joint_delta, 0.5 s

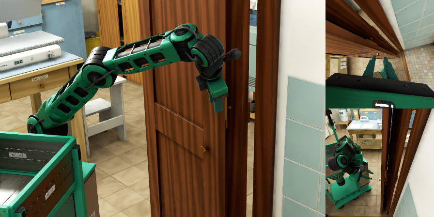R joints 122 45 37 37 34 111 -67, 130 -720 1151, 59 1 -81, -69 -50 -52, 29. Camera -1425 -969 1795, 89 24 -38, 24 -97 -4

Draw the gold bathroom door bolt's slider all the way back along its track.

R438589609445478471798500
